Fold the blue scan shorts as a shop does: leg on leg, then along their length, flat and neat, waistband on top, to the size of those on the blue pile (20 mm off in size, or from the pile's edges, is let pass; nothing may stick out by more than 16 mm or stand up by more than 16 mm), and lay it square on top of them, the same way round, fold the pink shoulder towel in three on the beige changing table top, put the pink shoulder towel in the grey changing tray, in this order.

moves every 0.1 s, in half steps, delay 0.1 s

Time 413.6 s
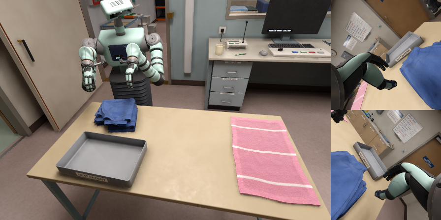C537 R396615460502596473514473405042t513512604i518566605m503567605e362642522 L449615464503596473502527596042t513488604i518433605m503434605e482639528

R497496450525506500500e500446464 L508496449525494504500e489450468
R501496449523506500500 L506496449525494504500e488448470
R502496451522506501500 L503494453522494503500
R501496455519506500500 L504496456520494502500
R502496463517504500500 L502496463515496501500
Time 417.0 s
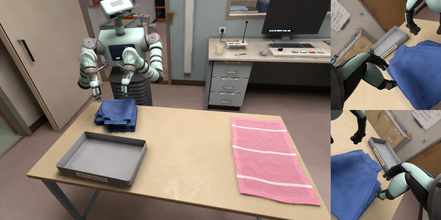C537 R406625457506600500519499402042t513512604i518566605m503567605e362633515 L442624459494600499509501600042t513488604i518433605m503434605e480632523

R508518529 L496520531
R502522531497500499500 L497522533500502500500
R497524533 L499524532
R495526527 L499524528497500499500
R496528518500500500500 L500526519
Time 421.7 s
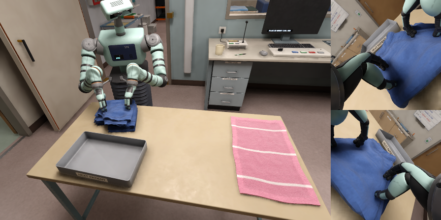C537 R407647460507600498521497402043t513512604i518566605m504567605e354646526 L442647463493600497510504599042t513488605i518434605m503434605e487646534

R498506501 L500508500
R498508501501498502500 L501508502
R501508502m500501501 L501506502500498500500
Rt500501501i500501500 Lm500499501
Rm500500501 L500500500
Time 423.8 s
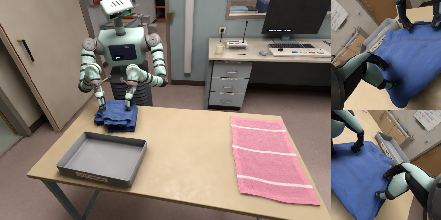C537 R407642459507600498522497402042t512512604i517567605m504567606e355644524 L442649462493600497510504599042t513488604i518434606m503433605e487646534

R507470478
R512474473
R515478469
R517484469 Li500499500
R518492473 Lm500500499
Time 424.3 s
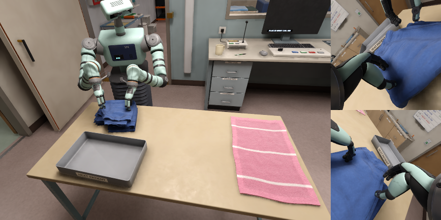C537 R410636452507600499522497402042t513512604i517567605m504567606e359637518 L442649462493600497510504599042t513488604i518433605m503433605e487646534

R521498474
R524500473
R525502474499500498500
R523506479 Lm500500501
R518514483
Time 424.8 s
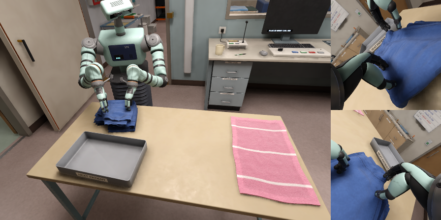C537 R416636444508600499521497402042t513512604i517567605m504567606e363631514 L442649462493600497510504599042t513488604i518433605m503433604e487646534

R511524488
R505528490 Lt501500500
R500526489 Li500500501
R500520489
R499516492
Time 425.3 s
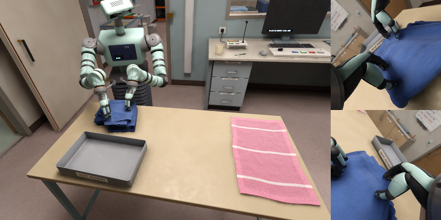C537 R418644440508600499521497402042t513512604i517567605m504567606e365630514 L442649462493600497510504599042t513488605i518433605m503433605e487646535

R500510494
R499506496
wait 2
R501498502 Lm500499500
Rm500500499 Lt500501500i499499499
hold
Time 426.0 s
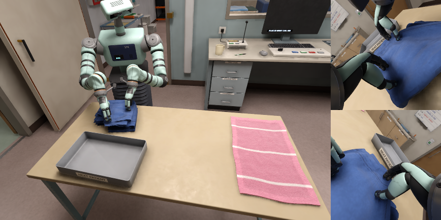C537 R419646438508600498521497402042t513512604i517567605m504567606e365630514 L442649462493600497510504599042t513488605i518434606m503433605e487646534

hold
Rm500501500
hold
Li501500500
R499498503m500501501 Lt499500500
R499504503
R499508503
R499510503
R499508503499500503500 Lt500499500
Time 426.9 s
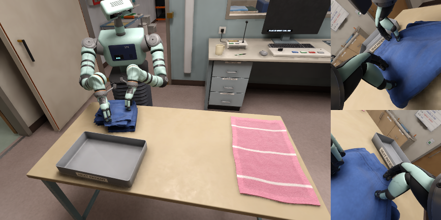C537 R419648438508600498521497402042t513512604i517567605m504567605e365631515 L442649462493600497510504599043t512488604i518433605m504433605e487646535

R501504502
R501502502500500500500 Li500500501
Rt499500501
hold
hold
hold
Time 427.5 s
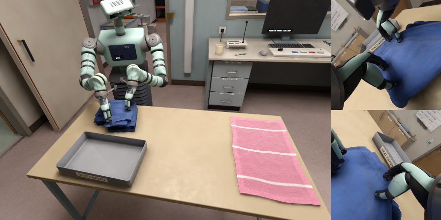C537 R419649438507600498521496402042t513512605i517567605m504567605e365631515 L442649462493600497510504599042t512488604i518433606m504433605e487646534

R498496501 L501494502
R498492501 L501490502
R499486503t499500499 L499486503
R499478503 L499480503i500500499
R497472503m499501500 L499472503501500502500
R497468503499500498500m500501500 L501468502
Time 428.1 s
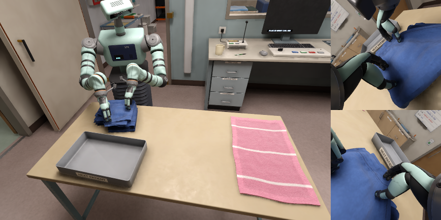C537 R418646438507600498521497402042t512512604i517567605m504567605e365630514 L442646462493600497509504599042t512488604i518433606m504433605e486645534

R493468505t501500500m500500499 L502468499
R488470508m500499500 L502470499m500501500
R479472514 L505470496
R473474520 L510472492
R467476522 L513478489
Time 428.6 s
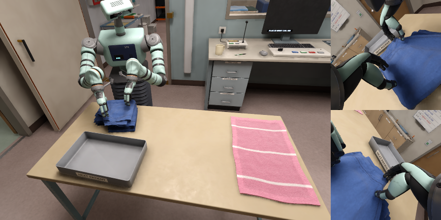C537 R416639439508600498521496402042t513512604i517567605m503567605e364629514 L443639461492600497510503599042t512488604i518433605m504433605e485642530

R467480522 L513480489
R472486522 L511486488
R477490525 L510490486
R481492530 L509490482
R485492535e484512510 L505492479
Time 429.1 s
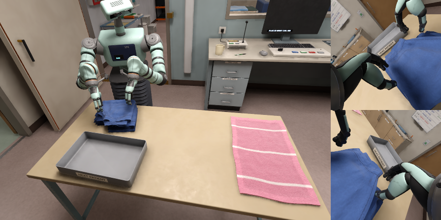C537 R408635445508600498521496402042t513512604i517567605m503566605e359633516 L446635457492600497510503599042t512488604i518433605m504434605e486638528

R491494541e487514511 L502494476
R494494544 L500494475
R501496544 L500496475
R506496540 L498494475
R511496537 L497496480
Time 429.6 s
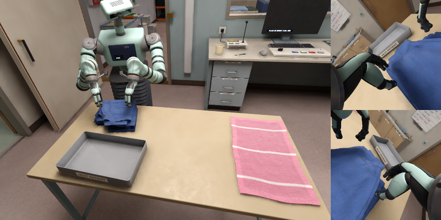C537 R405634456508600497521496402042t513512604i517567605m503566605e356638519 L446634450493600498510503599042t512488604i518433605m504434605e486633525

R516498533 L497498484
R519502529 L495502487
R522504528 L495506487
R526504525 L494506489
R526506521 L495506491
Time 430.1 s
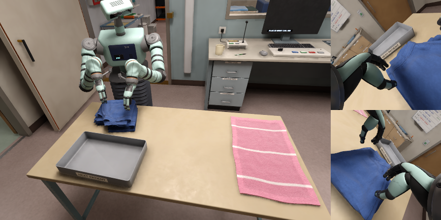C537 R410635464508600498521496402042t513512604i517567605m503566605e359642522 L445635444493600498510503599042t512488604i518433605m504434605e484630523

R520506516 L495506493
R517504513 L497506497
R514502510e501498497 L497502499
R508500506e491492493 L500500500
R503498503
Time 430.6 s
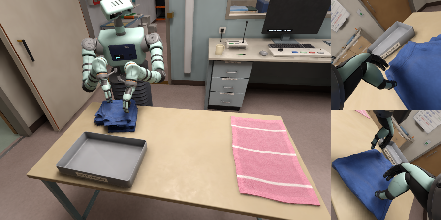C537 R415637468508600498521496402042t513512604i517567605m503566605e361643523 L444637442493600497510503599042t512488604i518433605m504434605e484630522

L499498503
hold
hold
B501499500
B507494500
B517485500
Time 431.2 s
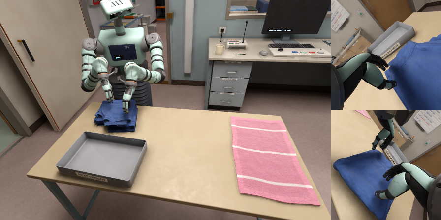C537 R416637468508600498521496402042t513512604i517567605m503566605e360643523 L444637442492600497510504599042t512488604i518433605m504434605e483630522

B524479500
B523479500
B514487500
hold
hold
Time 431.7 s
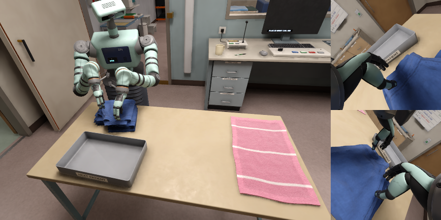C537 R406639455509600499521497402042t513512604i517567605m503566605e352643512 L435639429493600498510502600042t512488604i518433605m504434605e475630512

hold
hold
hold
hold
hold
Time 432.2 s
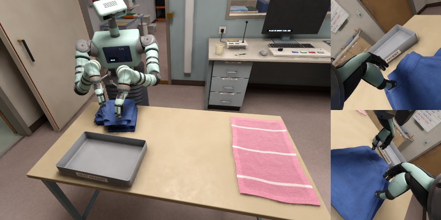C537 R408637457508600498521496402042t513512604i517567605m503566605e353643512 L436638432492600497509503599042t512488604i518433605m504434605e475630512

hold
hold
Lt500501500m500499500
R494496502 L497498499502500499500t500506500i500495500m500494500
R491496503 L495496498504500499500
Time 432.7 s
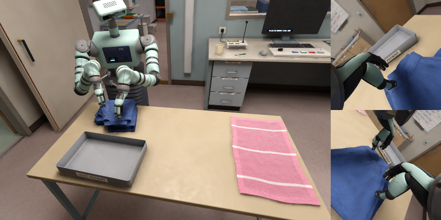C537 R408637458508600498521496402042t513512604i517567605m503566605e353643512 L436637432492600497509503599042t512488604i518433605m504433605e475630512

R484494503 L490496497506500498500m500496500
R477492506499498503500 L488496496509498497500
R467490507499496504500 L484498491515498495500
R461490509 L481500488519500493500
R455488509499496503500 L481502488519498493500
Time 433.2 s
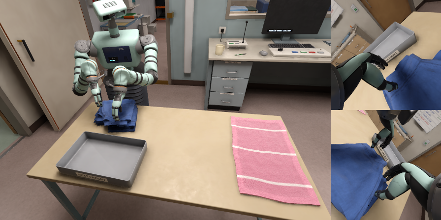C537 R402636458506600498523496403042t513512604i517567605m503566605e349643513 L434638430495600506509494599052t512493604i518428605m503428605e471624509

R451488511499496504500 L482502489521498495500
R452488515499496504500 L483504493523498494500
R453488516499496504500 L485506494521498493500
R453486516501496504500 L490510497515500495500
R453486516501496504500e454492503 L494514500508500497500
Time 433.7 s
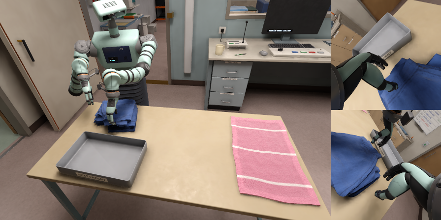C537 R389634461503600497527496404042t513512604i517567605m503566605e341645515 L429640427501596527506473596053t512493604i518428605m503428605e459607504

R457488515499496503500e442486503 L497520503504498499500
R461488516499496503500e449488505 L498524505504500501500
R469490513501496502500 L498522505504500501500
R476490510 L502516506e463452504
R484492510500498500500 L503510509e484480501
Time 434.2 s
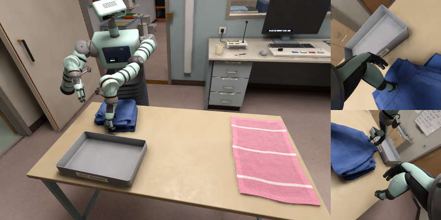C537 R377632464501600497531496405042t513512604i517567605m503566605e328642516 L427646426502594534506466594053t512493604i518428605m503428605e451597504

R492494507e484494501 L504504511500500500500e506514500
R498496505 L505502509
L505500507
hold
hold
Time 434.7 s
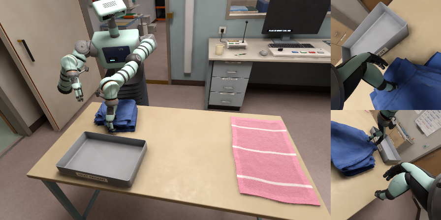C537 R375631465501600497531496405042t513512604i517567605m503566605e324641517 L427648426502594534506466594053t512493604i518428605m503428605e449596504

hold
hold
R503496501
hold
R503494503
L503496509
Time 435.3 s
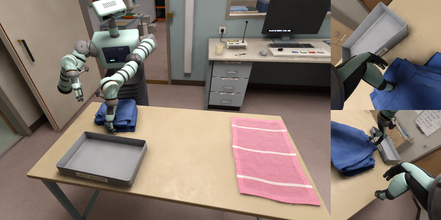C537 R375631465502600497531496405042t513512604i517567605m503566605e324641517 L427648426502594534506466594053t512493604i518428605m503428605e449596504

hold
hold
L503496509t500495500i500505500m500504500e510516499
L504494511t500494500i500506500m500505500
L505494513i500506500m500505500
L503494516t500495500i500505500m500505500
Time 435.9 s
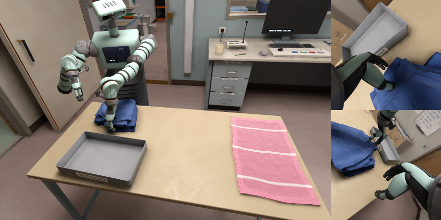C537 R375631465502600497531496405042t513512604i517567605m503566605e324641517 L427648426502594534505466594046t512490605i518432605m504431605e452599504

L503494516t500496500i500505500m500505500
L503496514t500496500i500505500m500505500
L503496514t500496500i500504500m500505500
L503496514t500496500i500504500m500505500
L502498512t500496500i500504500m500505500
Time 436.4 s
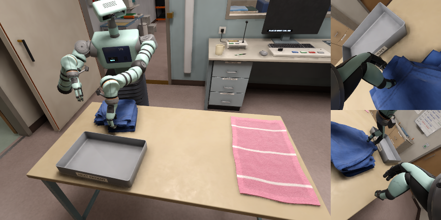C537 R375631465502600497531496405042t513512604i517567605m503566605e324641517 L427648428502594534506466594033t513484605i518439605m504438605e456606504

L500498513t500496500i500504500m500505500
L500498513t500495500i500504500m500505500
L502498512t500495500i500504500m500505500
L502498512502500499500t500495500i500504500m500505500
L500498513t500495500i500504500m500505500
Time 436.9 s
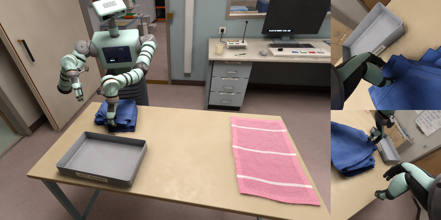C537 R375631465502600497531496405042t513512604i517567605m503566605e324641517 L427648430502594534505466594020t513478605i518445605m504446605e458610505

L500498513t500495500i500504500m500505500
L502498512t500495500i500504500m500506500
L501498510t500495500i500504500m500506500
L501498510t500495500i500504500m500506500
Lt500495500i500505500m500506499
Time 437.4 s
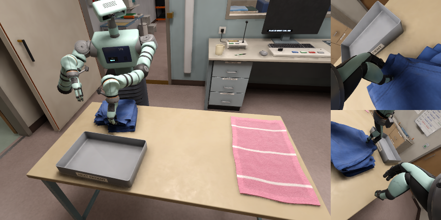C537 R375631465501600497531496405042t513512604i517567605m503566605e324641517 L427648432502594534505466594007t513471605i518451605m504453606e458613505

L502498506t500494500i500505500m500506499
Lt500493499i500506500m500506499
Lt500494499i500506499
Lt500496499i500507498m500503499
Lt501486496i499508497m501506497
